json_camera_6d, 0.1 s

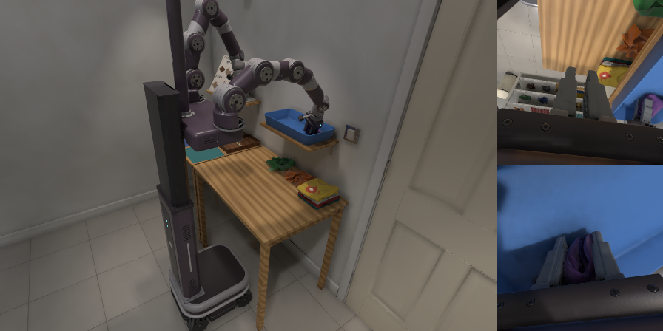R 331 -190 1532, -12 51 85, -48 -78 40, 32. L -28 -357 1494, 14 96 25, 84 -25 48, 14. Base. Camera 951, 2 -86 -50
{"right": {"position": [0.331, -0.190, 1.532], "rotation": [-0.869, 0.359, -0.340, -0.480, -0.779, 0.403], "gripper": 0.032}, "left": {"position": [-0.028, -0.357, 1.494], "rotation": [-0.523, -0.144, 0.840, 0.840, -0.254, 0.480], "gripper": 0.014}, "base": [0.000, 0.000, 0.000]}

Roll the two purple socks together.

{"right": {"position": [0.323, -0.188, 1.526], "rotation": [-0.872, 0.357, -0.334, -0.476, -0.774, 0.416], "gripper": 0.037}, "left": {"position": [-0.028, -0.357, 1.494], "rotation": [-0.523, -0.144, 0.840, 0.840, -0.254, 0.480], "gripper": 0.014}, "base": [0.000, 0.000, 0.000]}
